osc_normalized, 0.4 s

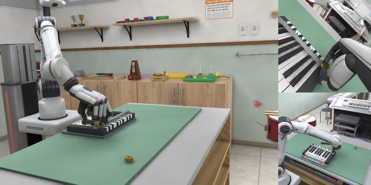R 552 -256 57, 5 3 -100, 95 31 5, 8, tips 24 46 154, 25 86 156, 9 64 89, -15 61 79, -31 60 72. Base. Camera 1200 -1174 387, -43 89 -17, 90 43 -4

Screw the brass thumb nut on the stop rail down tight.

[-0.003, -0.008, 0.000, -0.008, -0.007, -0.438, 1.00, 0.000, 0.000, 0.000, 0.000, 0.000, 0.000, 0.000, 0.000, 0.000, 0.000, 0.000, 0.000, 0.000, 0.000, 0.000, 0.000, 0.000, 0.000]
